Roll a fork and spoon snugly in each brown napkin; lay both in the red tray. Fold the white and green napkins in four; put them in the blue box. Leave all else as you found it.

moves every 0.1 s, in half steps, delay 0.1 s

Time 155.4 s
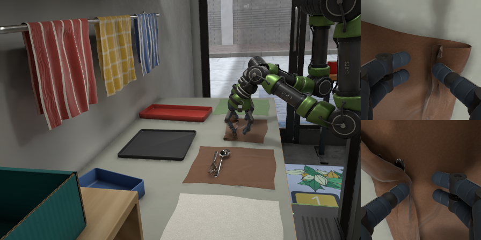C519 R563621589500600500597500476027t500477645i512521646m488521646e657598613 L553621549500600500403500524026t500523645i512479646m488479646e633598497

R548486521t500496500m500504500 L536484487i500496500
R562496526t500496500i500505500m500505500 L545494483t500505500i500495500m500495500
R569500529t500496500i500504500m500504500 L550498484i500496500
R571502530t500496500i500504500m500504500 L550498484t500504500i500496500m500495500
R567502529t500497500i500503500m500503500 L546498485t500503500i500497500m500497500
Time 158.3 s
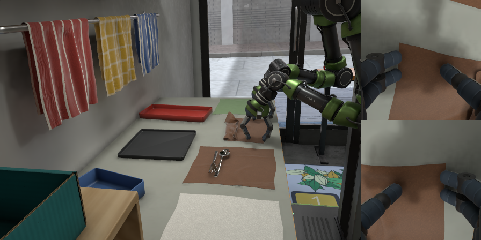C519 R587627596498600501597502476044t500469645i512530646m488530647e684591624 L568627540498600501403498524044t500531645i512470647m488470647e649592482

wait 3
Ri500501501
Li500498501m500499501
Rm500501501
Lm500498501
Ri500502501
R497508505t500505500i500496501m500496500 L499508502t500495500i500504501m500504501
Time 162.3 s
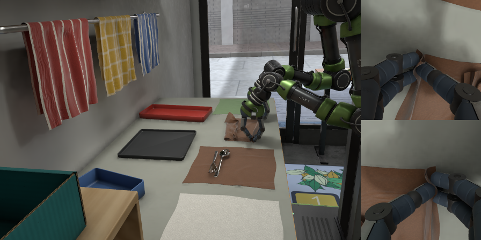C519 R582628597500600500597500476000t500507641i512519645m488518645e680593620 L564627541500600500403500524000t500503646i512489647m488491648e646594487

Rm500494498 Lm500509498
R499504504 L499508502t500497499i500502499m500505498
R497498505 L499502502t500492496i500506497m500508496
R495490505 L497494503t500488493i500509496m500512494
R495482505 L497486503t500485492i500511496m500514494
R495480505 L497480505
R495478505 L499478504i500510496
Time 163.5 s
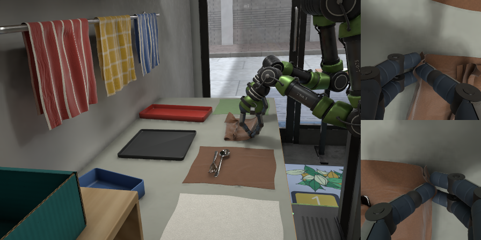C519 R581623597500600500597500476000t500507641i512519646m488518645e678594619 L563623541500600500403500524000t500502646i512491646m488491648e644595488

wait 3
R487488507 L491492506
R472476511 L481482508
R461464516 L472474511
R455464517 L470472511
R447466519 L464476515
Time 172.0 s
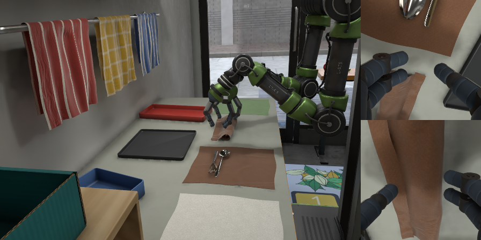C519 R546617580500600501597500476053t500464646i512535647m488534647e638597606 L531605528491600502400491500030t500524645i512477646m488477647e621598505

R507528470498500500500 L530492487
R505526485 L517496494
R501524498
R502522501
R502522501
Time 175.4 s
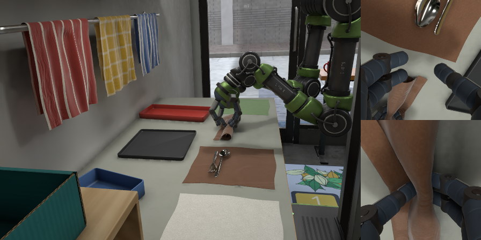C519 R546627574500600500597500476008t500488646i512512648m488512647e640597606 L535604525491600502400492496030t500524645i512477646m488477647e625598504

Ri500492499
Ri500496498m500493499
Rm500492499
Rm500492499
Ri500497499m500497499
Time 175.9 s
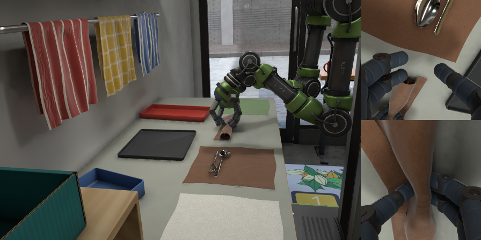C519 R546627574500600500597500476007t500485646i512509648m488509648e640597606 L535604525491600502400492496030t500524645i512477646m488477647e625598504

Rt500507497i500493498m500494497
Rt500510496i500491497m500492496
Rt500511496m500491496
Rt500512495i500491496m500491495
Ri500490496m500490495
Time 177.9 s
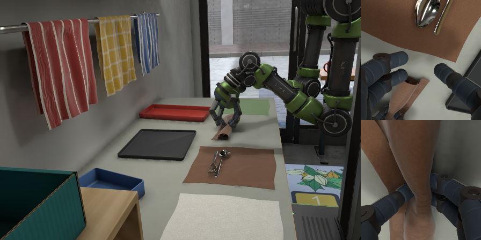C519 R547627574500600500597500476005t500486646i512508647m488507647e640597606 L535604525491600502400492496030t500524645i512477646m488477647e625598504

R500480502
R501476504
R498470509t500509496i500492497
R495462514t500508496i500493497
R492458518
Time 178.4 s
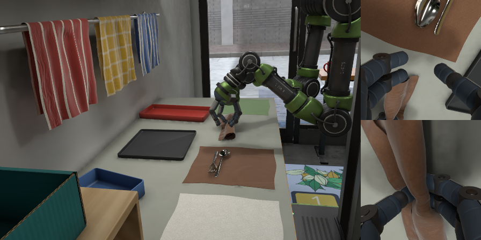C519 R547624574500600500597500476000t500491644i512505646m488504646e639597606 L535604525491600502400492496030t500524645i512477646m488477647e625598504

R492456520500502500500
R489460525500508500500
R487464530500516500500
R484468535500520500500
R484472535500522500500
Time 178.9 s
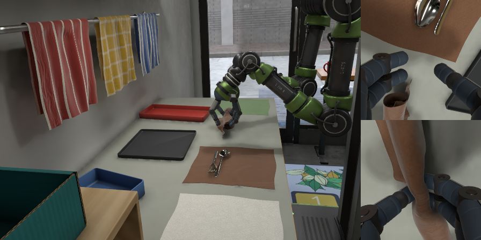C519 R544614579500600500596500473000t500491644i512505646m488504646e635596605 L535604525491600502400492496030t500524645i512477646m488477647e625598504

R490480527500516500500
hold
hold
R501500504
hold
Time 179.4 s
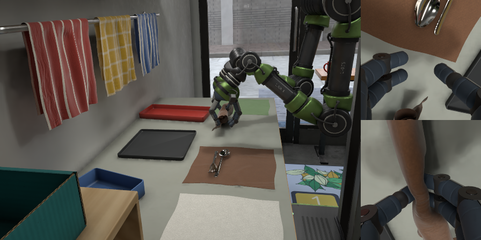C519 R542610583500600500593500463000t500491644i512505646m488504646e631596605 L535604525491600502400492496030t500524645i512477646m488477647e625598504

hold
hold
R502502501
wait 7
B501500500
B502500500
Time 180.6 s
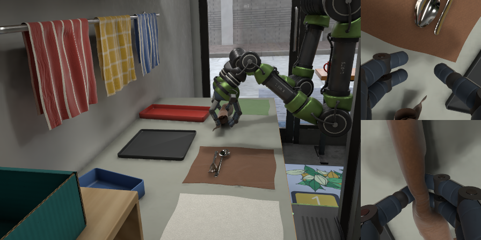C519 R542611583500600500593500463000t500491644i512505646m488504646e631596604 L535604525491600502400492496030t500524645i512477646m488477647e625598504

B502500500
B503499500
B503499500
B503500500
B504500500
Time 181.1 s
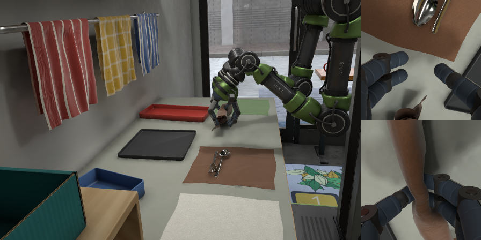C519 R541610584500600500593500463000t500491644i512505646m488504646e630596605 L534604525491600502400492496030t500524645i512477646m488477647e624598504

B504500500
B504499500
B504499500
B504500500
B504500500
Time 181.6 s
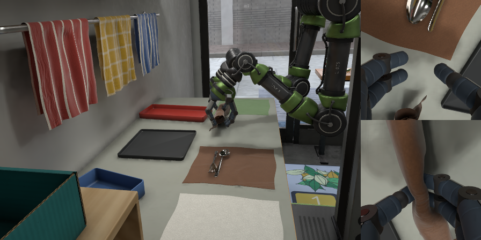C519 R538611585500600500593500463000t500491644i512505646m488504646e628596606 L531604526492600502400492496030t500524645i512477646m488477647e622598505

B504499500
B504499500
B504500500
B505500500
B505499500
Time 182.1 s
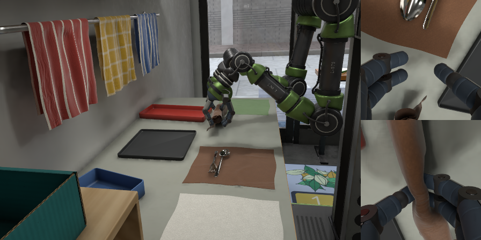C519 R535611585500600500593500463000t500491644i512505646m488504646e625596606 L529604527492600501400492496030t500524645i512477646m488477647e620598506

B505499500
B506499501
B506500501
B506500501
B506500500
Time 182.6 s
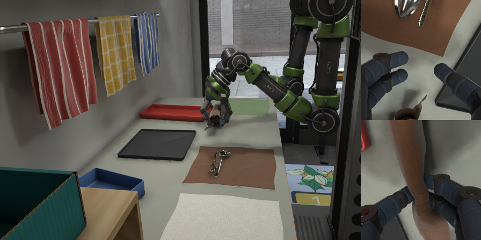C519 R533611586500600500593500463000t500491644i512505646m488504646e623596607 L527604528491600502400491496030t500524645i512477646m488477647e618598506

B505499500
B504499500
B504500501
B503500501
B502500500
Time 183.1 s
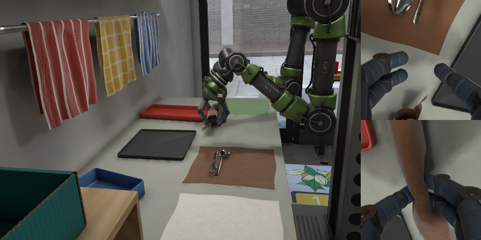C519 R531611587500600500593500463000t500491644i512505646m488504646e620596608 L524604529491600502400492496030t500524645i512477646m488477647e616598507

B502500500
B502500500
hold
B501500500
hold
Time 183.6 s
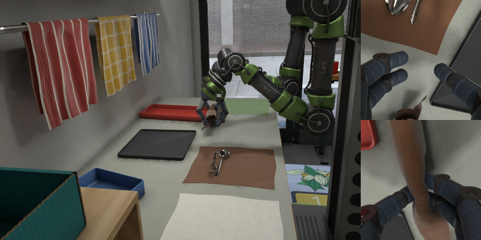C519 R530611587500600500593500463000t500491644i512505646m488504646e619596608 L523604529492600502400492496030t500524645i512477646m488477647e615598507

hold
hold
hold
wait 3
R488500509500514502500
R475498516500528502500
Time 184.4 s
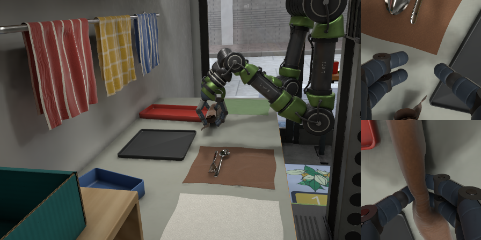C519 R529611587500600500593500463000t500491644i512504646m488504646e619596608 L523604529492600502400492496030t500524645i512477646m488477647e615598507

R464498523499540504500
R460498524499544504500
R458500524501546504500
R458498524501546504500
R460498524501546504500
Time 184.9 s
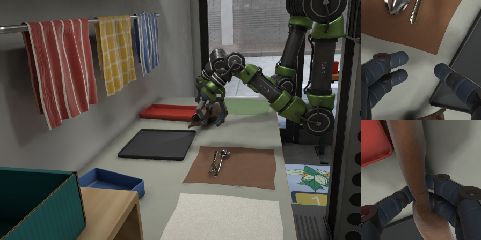C519 R522611591498600500579502438000t500491644i512504646m488504646e613594606 L523604529491600502400492496030t500524645i512477646m488477647e615598507

R460498524501544504500
R460498524501544504500
R461500526499544504500
R460500524499544504500
R460500522499544504500
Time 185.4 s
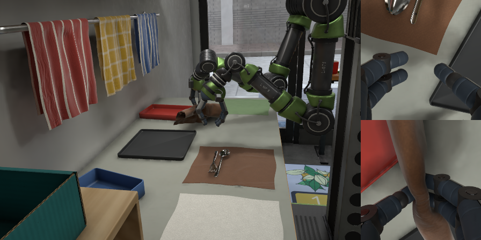C519 R513610596495600501555503417000t500491644i512504646m488504646e603590604 L523604529491600502400492496030t500524645i512477646m488477647e615598507

R460500522499542504500
R462502521499542504500
R462502521499542504500
R461502519499542502500
R461502519497542503500
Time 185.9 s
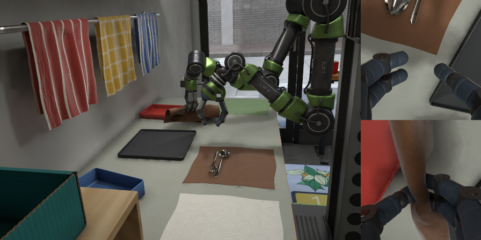C519 R504611600493600502527503404000t500491644i512504646m488504646e594586604 L523604529491600502400492496030t500524645i512477646m488477647e615598507

R461500519497542503500
R462502521497542505500
R461502519499542504500
R461504519499540502500
R463506519498540500500
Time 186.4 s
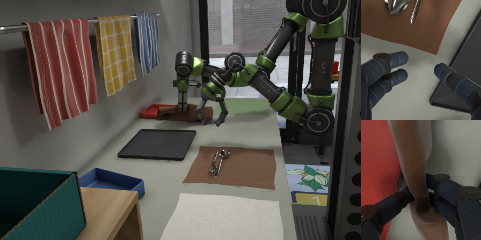C519 R495611604492600502497502400000t500491644i512504646m488504646e584579603 L523604529491600502400492496030t500524645i512477646m488477647e615598507

R463508519496538499500
R463510519496538499500
R463510519496536499500
R465510518498536499500
R467510516498536499500
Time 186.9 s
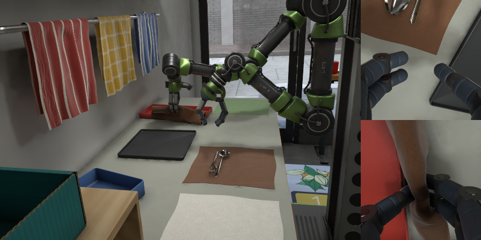C519 R487613608493600502470500405000t500492644i512504646m488504646e573570604 L523604529491600502400492496030t500524645i512477646m488477647e615598507

R470508520498536499500
R484506528498526499500
R502504536498514499500
R516504541
R519504545
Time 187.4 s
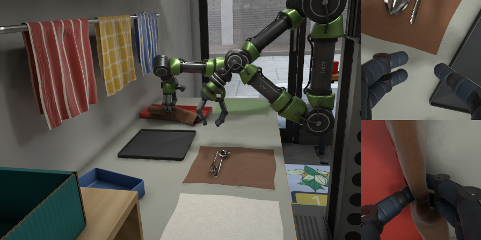C519 R482615613495600502452499412000t500492644i512504646m488504646e564561606 L523604529492600502400492496030t500524645i512477646m488477647e615598507

R521506546500500498500
R519504545
R521504544
R521506544
R520512542
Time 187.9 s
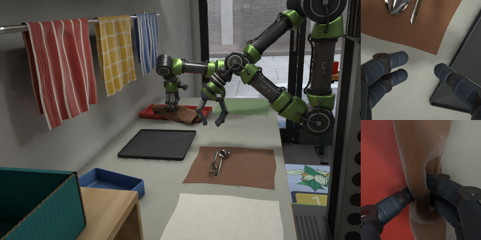C519 R485616621496600501452499412000t500492644i512505646m488504646e567565611 L523604529492600502400492496030t500524645i512477646m488477647e615598507

R518516541
R517522539
R517522535
R514516525
hold
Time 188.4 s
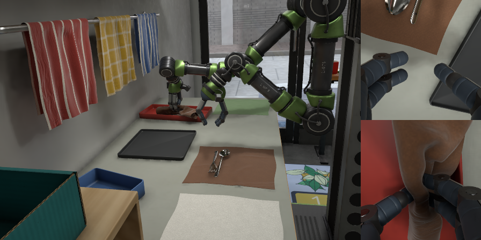C519 R488620629496600501452499412000t500492644i512504646m488504646e570568615 L523604529492600502400492496030t500524645i512477646m488477647e615598507

R506502507500500500500
hold
hold
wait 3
R506498501
hold
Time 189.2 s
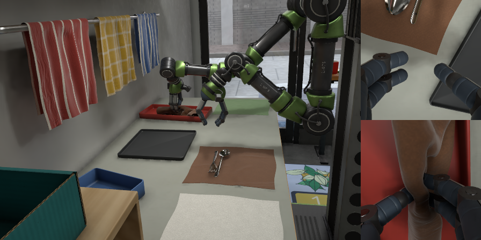C519 R489621630497600501452499412000t500492644i512504646m488504646e571569615 L523604529492600502400492496030t500524645i512477646m488477647e615598507

hold
R504498501
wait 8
R504494509
R504490516500500498500
R505486521
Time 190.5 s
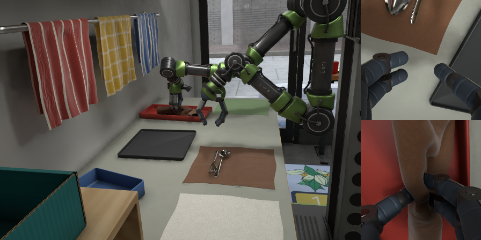C519 R489620630497600501452499412000t500492644i512504646m488504646e571569615 L523604529492600502400492496030t500524645i512477646m488477647e615598507

R506486525499500496500
R508490525
R506496527
R508500527500498498500
R506502527
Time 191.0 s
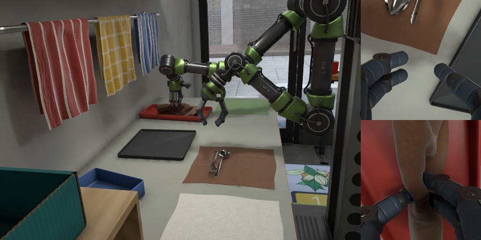C519 R489618635499600501452500412000t500492644i512504646m488504646e570568617 L523604529492600502400492496030t500524645i512477646m488477647e615598507

R506504527500498498500
R506504525
R506502517
hold
R505500505
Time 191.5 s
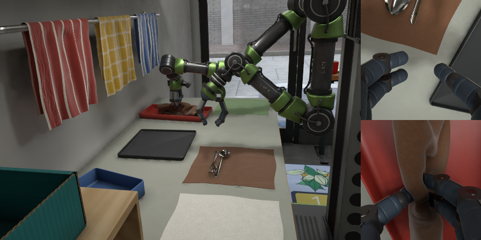C519 R490619640500600500453500412000t500492644i512504646m488504646e570568620 L523604529492600502400492496030t500524645i512477646m488477647e615598507

hold
hold
hold
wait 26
R505506503
R505512505
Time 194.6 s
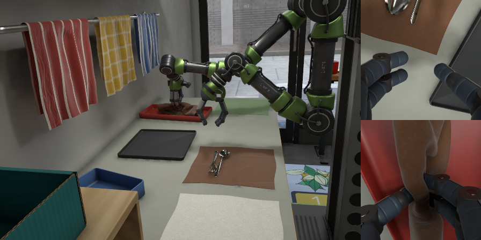C519 R490619640500600500453500412000t500492644i512504646m488504646e570568620 L523604529492600502400492496030t500524645i512477646m488477647e615598507

R508516506
R508518506
R506518507500498502500
R505518505
R505518505501500504500
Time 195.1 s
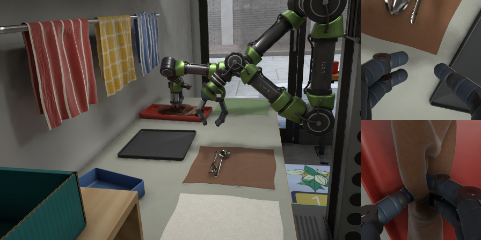C519 R490622641500600500453500412000t500492644i512504646m488504646e571569620 L523604529492600502400492496030t500524645i512477646m488477647e615598507

R505516505
R505512505
hold
hold
hold
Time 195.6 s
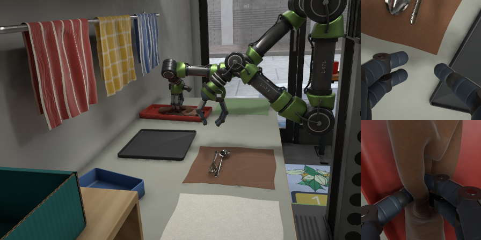C519 R491624642498600501453500412000t500491644i512503645m488504646e572569620 L523604529491600502400492496030t500524645i512477646m488477647e615598507

hold
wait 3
Rt500502499i500500499m500499499
Rt500490501i500513502m500512501
Rt500480502i500522502m500524501
Rt500478502i500524503m500525501
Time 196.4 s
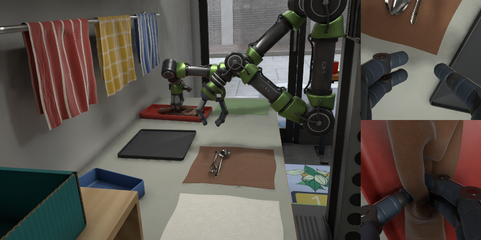C519 R491625642498600501453500412000t500490644i512504644m488505646e572569620 L523604529491600502400492496030t500524645i512477646m488477647e615598507

Rt500485501i500525503m500518500
Ri500525502
Ri500521501m500504499
Ri500519501
R504504501500500500500i500513501m500500499
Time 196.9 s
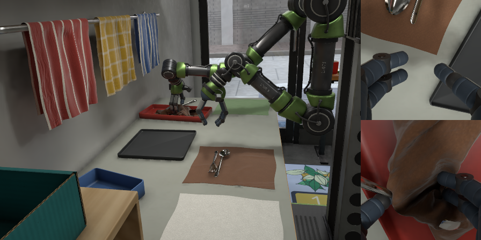C519 R491625642498600501453500412046t500468646i512529645m488534647e572570621 L523604529492600502400492496030t500524645i512477646m488477647e615598507

Rt500505499i500499501m500495499
Rt500507498i500494500m500492499
Ri500493501
R506490499
R508474498500500502500t500505499i500497500m500492499
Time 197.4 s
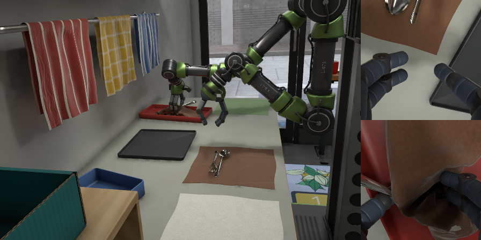C519 R490625642498600500454499411043t500472645i512528645m488534646e572570621 L523604529491600502400492496030t500524645i512477646m488477647e615598507

R508460498501500506500t500505499i500497499m500492499
R508454500t500503500i500498500m500495500
R508452500501502506500
R508452500502500508500t500500501i500500501
R527456494505494511500
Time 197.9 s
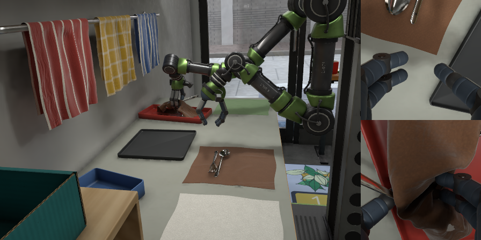C519 R491618642495600501454499411034t500476644i512525646m488528646e574571620 L523604529491600502400492496030t500524645i512477646m488477647e615598507

R551460488507484519500t500495502i500504501m500501501
R570464483510478524500t500493501i500505501m500503501
R578464484510476526500t500492500
R563474487509482520500t500494500i500503500
R537486493505488511500
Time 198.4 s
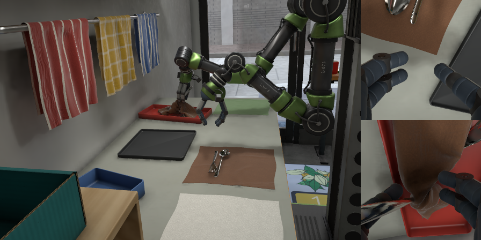C519 R500609639482598505463498407043t500469646i512529647m488529647e587583618 L523604529492600502400492496030t500524645i512477646m488477647e615598507

hold
hold
Rt500501500
Rt500502500
R508502500
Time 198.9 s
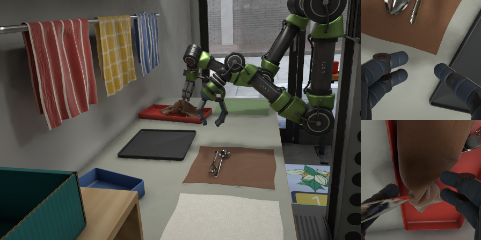C519 R504607638477597506468498405047t500466646i512530647m488530647e593586617 L523604529492600502400492496030t500524645i512477646m488477647e615598507

R518506498
R528512496i500501500
R534514494t500502500
R535516492t500502499
R537516491t500502499
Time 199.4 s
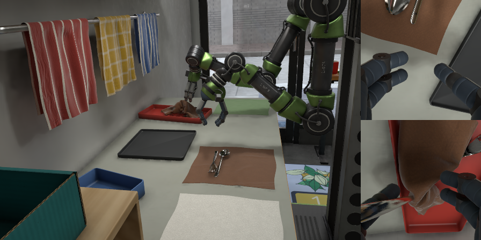C519 R507609638477597506468498405046t500467646i512530647m488530647e596588617 L523604529492600502400492496030t500524645i512477646m488477647e615598507

R535516492t500502499
R535516494
R535518494
R535518494
R535518494
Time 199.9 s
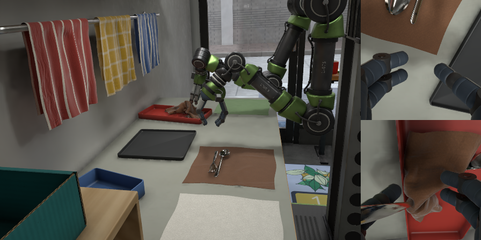C519 R514612636476597506468498405045t500468645i512531647m488530647e603591616 L523604529492600502400492496030t500524645i512477646m488477647e615598507

R535518494
R532516495t500501501
hold
hold
hold
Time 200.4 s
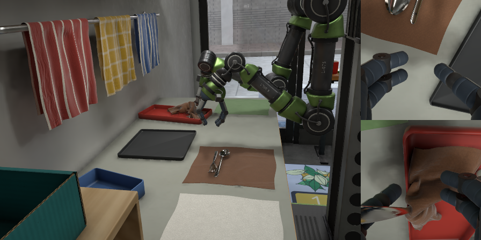C519 R520615634476597506468498405045t500469645i512531647m488530647e610593615 L523604529492600502400492496030t500524645i512477646m488477647e615598507

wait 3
R502502501
Rt500500499
hold
R502502501
Rt500499500
hold
hold
Rt500496500i500503500m500504500
R503502503t500496500i500504500m500505500
R503502505t500495500i500505500m500506500
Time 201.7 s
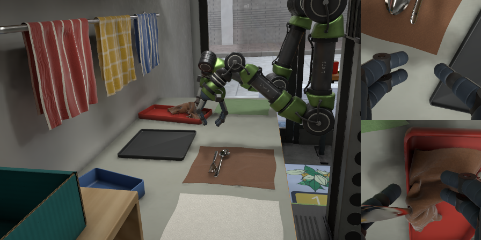C519 R521615634477597506468498405046t500468645i512531647m488530647e610594615 L523604529492600502400492496030t500524645i512477646m488477647e615598507

R504502507
R504500507t500495500i500505500m500505500
R504500507
Rt500494500i500506500m500506500
R503500505t500497500i500504500m500504500
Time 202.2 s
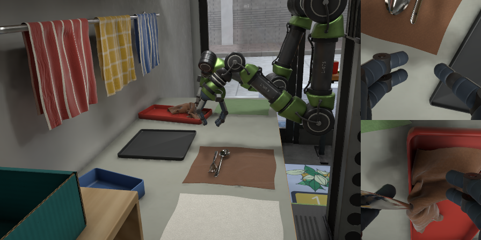C519 R521615635477597506468498405060t500461645i512537647m488537647e610594616 L523604529492600502400492496030t500524645i512477646m488477647e615598507

R504500507t500495500i500506500m500506500
Ri500504500m500504500
R504502507t500494500i500506500m500506500
Rt500496500i500504500m500503500
R506502507t500494500i500506500m500506500
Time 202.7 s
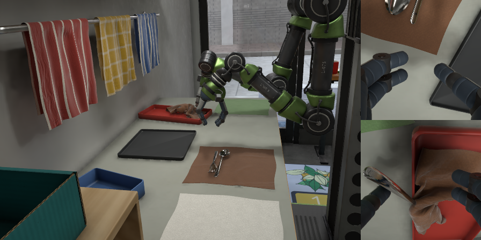C519 R521615636477597506468498405072t500455645i512544647m488544647e610594616 L523604529491600502400492496030t500524645i512477646m488477647e615598507

Rt500496500i500504500m500504500
R504500507t500494500i500506500m500506500
Rt500496500i500504500
R504500507t500494500i500506500m500506499
Rt500496500
